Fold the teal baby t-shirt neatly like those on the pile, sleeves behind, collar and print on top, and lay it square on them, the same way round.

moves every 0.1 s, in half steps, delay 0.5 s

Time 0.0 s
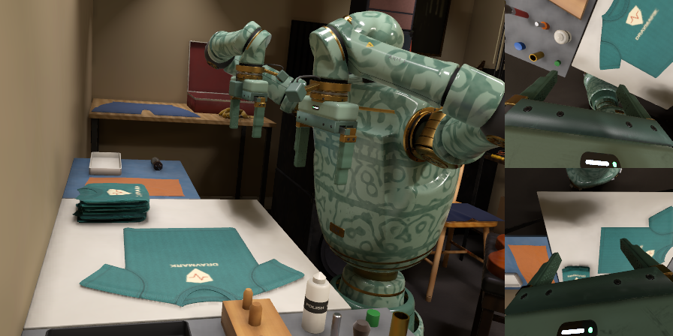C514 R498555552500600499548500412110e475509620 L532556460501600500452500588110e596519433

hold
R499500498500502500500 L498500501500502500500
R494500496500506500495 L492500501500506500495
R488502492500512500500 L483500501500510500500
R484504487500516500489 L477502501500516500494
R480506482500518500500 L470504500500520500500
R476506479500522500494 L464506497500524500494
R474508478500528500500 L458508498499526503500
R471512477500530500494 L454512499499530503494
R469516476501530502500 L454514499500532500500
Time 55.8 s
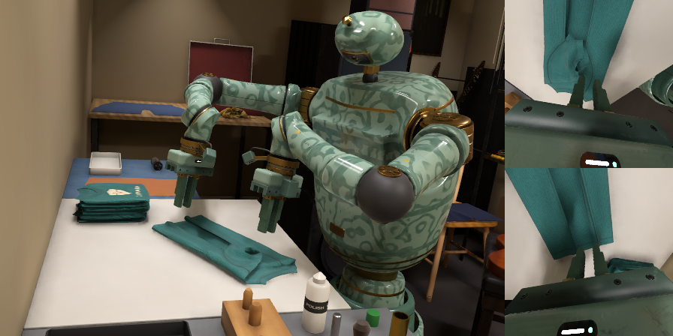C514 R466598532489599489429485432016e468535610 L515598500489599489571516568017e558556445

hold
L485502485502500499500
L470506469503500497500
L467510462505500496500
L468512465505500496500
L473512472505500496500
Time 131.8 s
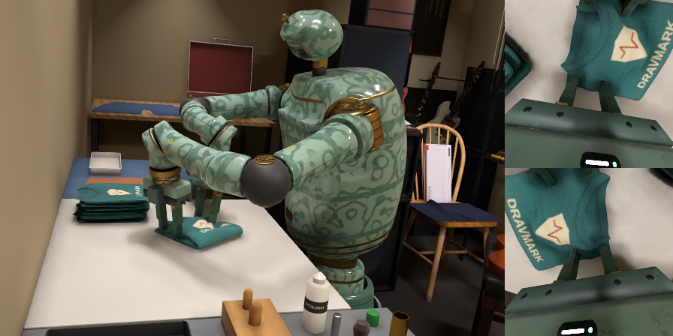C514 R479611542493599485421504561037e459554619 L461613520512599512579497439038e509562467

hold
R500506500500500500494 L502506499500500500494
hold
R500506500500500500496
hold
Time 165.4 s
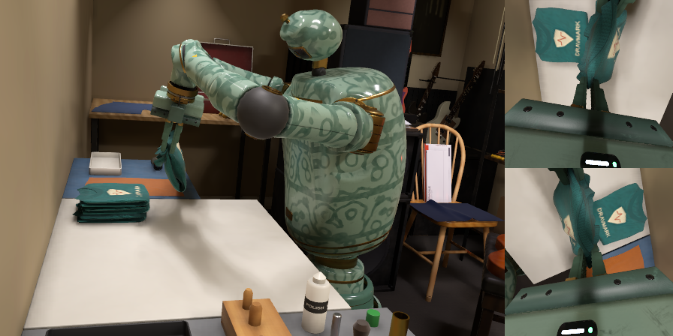C514 R450567561486597479402483487011e458521646 L453568534481597515598518513010e505531469

R483500507500492500500 L490498508501492502500
R487498505500494500500 L494498507500494500500
R491498504500496500500 L495500504500494500500
R495498504
hold
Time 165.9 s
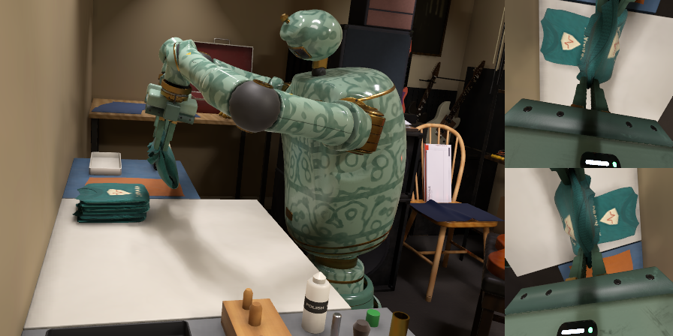C514 R444567564488596476404483476011e458522649 L449568537480597513596517523009e502529473

hold
hold
hold
hold
R497500499 L498500501
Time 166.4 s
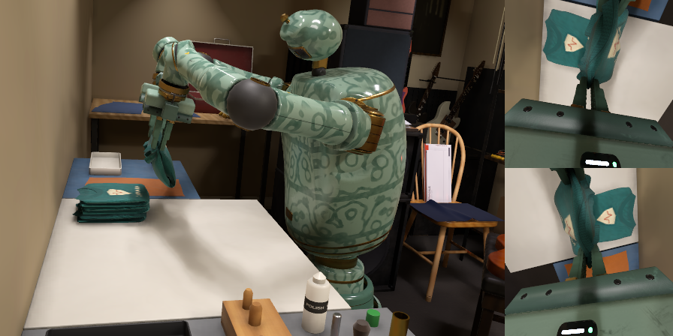C514 R441567565489597476405483473011e458522650 L447568538478597512594518528009e500528474

R495502498 L496500500
R491504499 L491502499
R488504498 L486504497500502500500
R484506498 L484508498
R481508497499500503500 L481508497
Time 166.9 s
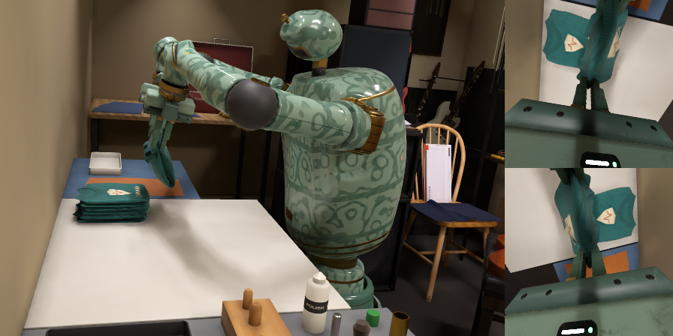C514 R440567565489597476405483473011e458522650 L447568538478597512594518528009e500528474

R481510497 L481510495499500503500
R481510497499500503500 L481510497
R481512497 L481512497499500503500
R481514497502500504500 L481512497499500503500
R481514495500500504500 L481512497499500503500
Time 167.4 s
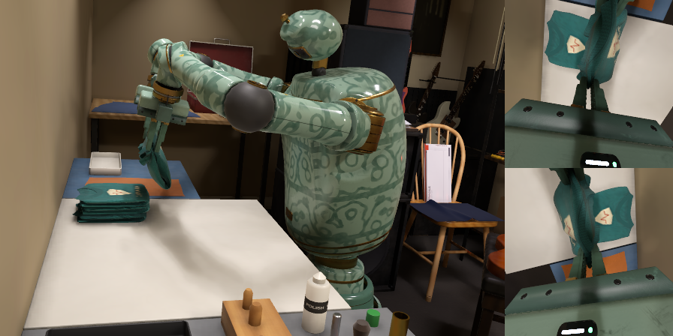C514 R436569564489596476405482473011e458524648 L443570538479597512595517527009e499530476

R482514494 L483514496500500504500
R483514496499500503500 L483516496500500504500
R483514496500500504500 L482514494
R483514496500500504500 L482514494499500503500
R484516498498500505500 L483516496500500504500
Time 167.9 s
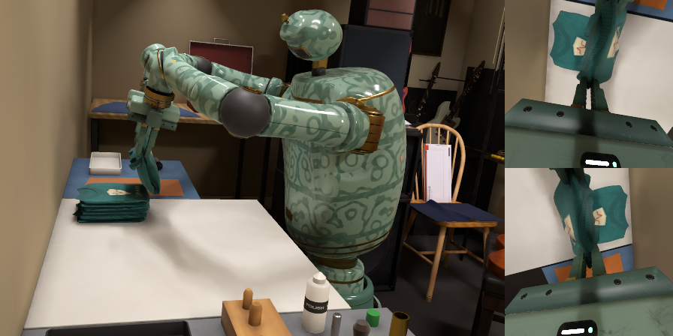C514 R432572563487596476406480473011e457525647 L438573537477597511595519526009e497533477

R483516496 L483516496498500505500
R483514496500500504500 L483514496498500505500
R483514496500500504500 L483514496
R483516496498500505500 L482514494500500504500
R483516496 L483516496500500504500
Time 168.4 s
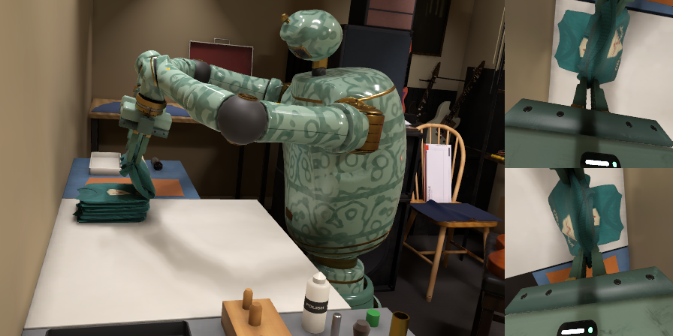C514 R426577562484595475406477473011e457528645 L433578535474596511594522526009e496537478

R485516495500500504500 L485516495500498504500
R485516495500500504500 L485516495500498504500
R486516497 L485516495498500505500e498522505
R488516496499500503500e498520496 L488518496
R488516496498500505500 L488518496499500503500
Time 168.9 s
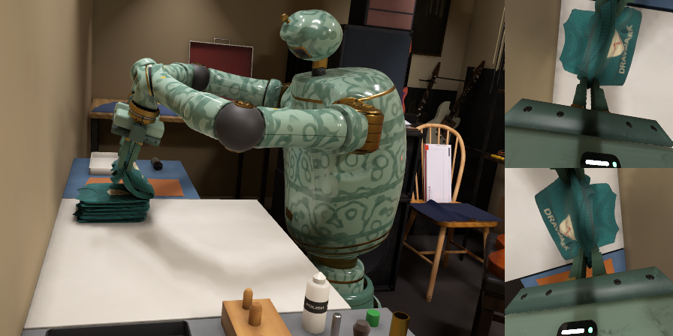C514 R422581561481595474407474474011e456531644 L428582534471595510593526525009e495541479

R490516497 L490516497
R491512499 L490510497500500504500
R495510498 L495508498
R497506499499500503500 L497506499
R498502501
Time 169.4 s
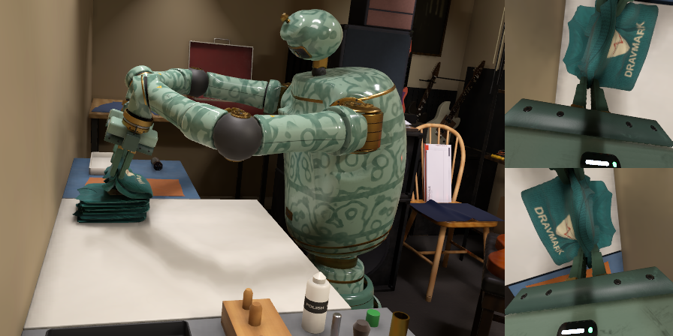C514 R418586560478594473408471474011e456534642 L424587533468594509592529525009e495544480

hold
L500498500
R502498499
hold
hold
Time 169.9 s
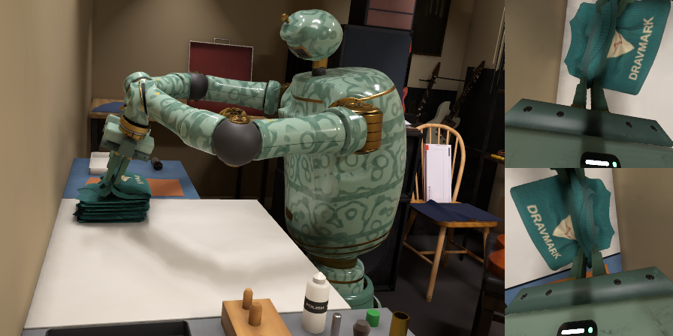C514 R416589559476593472409469474011e455537642 L422590532466594509592531525009e495547480

hold
R504500498502502499500 L499500498
R506502498 L496502495499502503500
R506504498500504500500 L496502495
R506506500 L496502495500502504500
R504506500500502500500 L497504497
R502506499 L499506498
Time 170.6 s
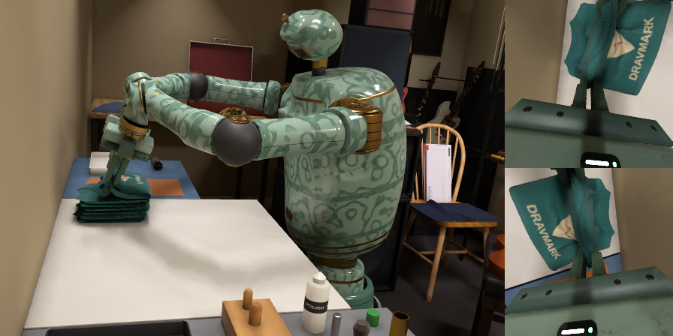C514 R416589559476593473408469475011e455537642 L422590532466594509592531525009e495547481

R502506499 L499506498
R503506501 L500506500
R503506501 L500506500
R503508501 L500508500
R503508501 L500508500
